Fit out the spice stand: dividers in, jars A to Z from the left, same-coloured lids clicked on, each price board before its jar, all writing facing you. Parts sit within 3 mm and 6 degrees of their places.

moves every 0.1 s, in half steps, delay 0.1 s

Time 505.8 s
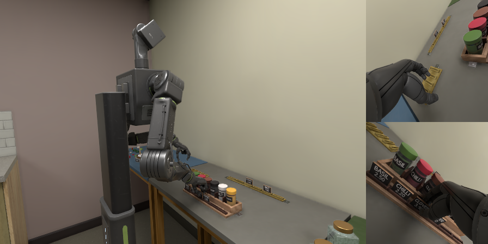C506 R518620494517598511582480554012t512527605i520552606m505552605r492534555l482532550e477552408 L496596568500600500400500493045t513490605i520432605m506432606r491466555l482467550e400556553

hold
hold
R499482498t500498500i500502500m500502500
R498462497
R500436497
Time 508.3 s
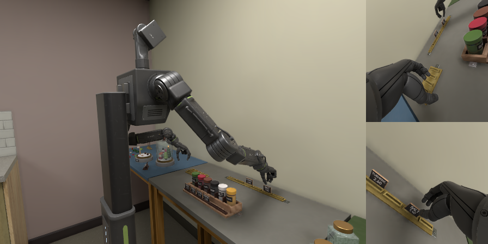C506 R608613504515598511581481555016t512525605i520553606m505554605r492534555l482532550e535545435 L496597568500600500400500493045t513490605i520432605m506432606r491466555l482467550e400556553

R502548499
R499534498
hold
hold
hold
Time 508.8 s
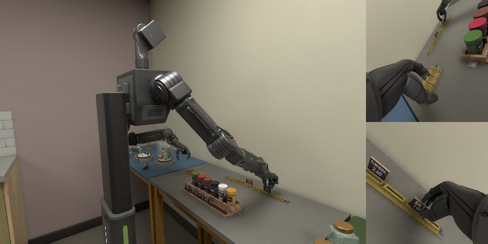C506 R610620505516598511581481556016t512525605i520553606m505554605r492534555l482532550e536545443 L496597568500600500400500493045t513490605i520432605m506432606r491466555l482467550e400556553

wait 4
R496498501
hold
hold
R497498500
hold
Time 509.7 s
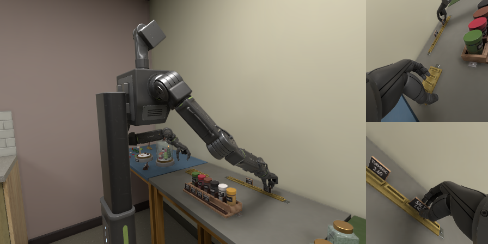C506 R610621505516598511581481556016t512525605i520553606m505554605r492534555l482532550e536546443 L496597568500600500400500493045t513490605i520432605m506432606r491466555l482467550e400556553

hold
Rt500506500i500494500m500495500
R497500500
Rt500506500i500494500m500495500
Rt500506500i500493500m500495500
Rt500505500i500494500m500495500
Rm500495500
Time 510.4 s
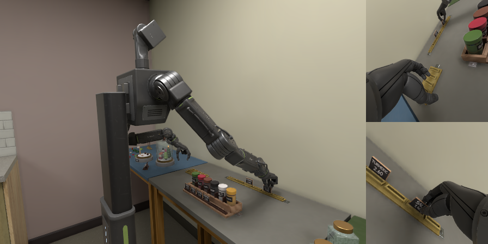C506 R609621505516598511581481556002t512532605i520546607m505547605r492534555l482532550e536546443 L496597568500600500400500493045t513490605i520432605m506432606r491466555l482467550e400556553

Rt501508497i498494497m500497498
Rt503523490i496488495m499492495r499500498l500500498
Rt505535480i495482491m499486491
Rt506537477i495480490m499484490r500500497l501500498
Ri495479489l501500498
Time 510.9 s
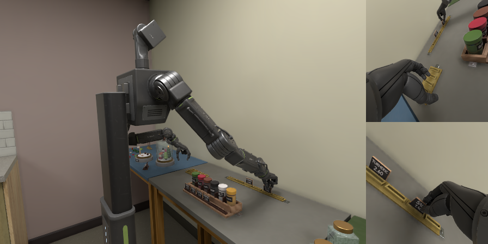C506 R609621505516598511581481556000t512534604i519545606m504545605r491534554l482532549e536546443 L496597568500600500400500493045t513490605i520432605m506432606r491466555l482467550e400556553

Rt506535478r500500498
Rr500500498l502498502
hold
hold
Rl502498503
Ri493479489
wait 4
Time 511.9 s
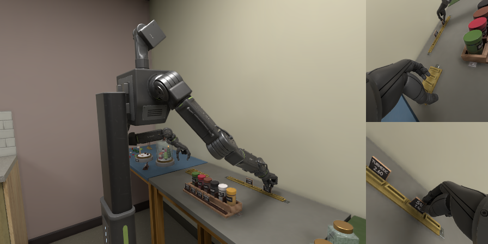C506 R609621505516598511581481556000t512535604i521545606m505546605r492534551l485529552e535546443 L496597568500600500400500493045t513490605i520432605m506432606r491466555l482467550e400556553

hold
R499488498
R496474498
R474460489502500499500
R447448477
R412442461502500496500
R387436448504500495500
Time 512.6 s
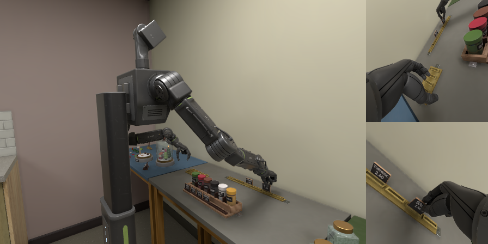C506 R607616504516598511581480556000t512535604i521544606m505546605r492534551l485529552e533546437 L496597568500600500400500493045t513490605i520432605m506432606r491466555l482467550e400556553

R367432438505500494500e412504369
R357432435505500494500e407492372
R355432435505500494500e406484381
R354436438505500494500e403476390
R357440438504500495500
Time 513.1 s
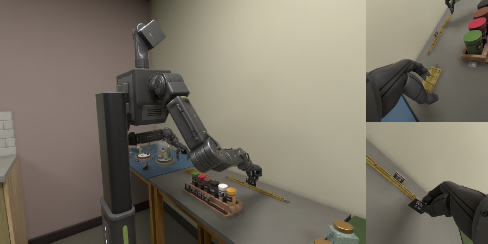C506 R583604493520597514580476555000t512535604i521544606m505546605r492534551l485529552e517547412 L496596568500600500400500493045t513490605i520432605m506432606r491466555l482467550e400556553

R360448439504500495500
R367458441
R371468443
R377482445
R384498450e394462458
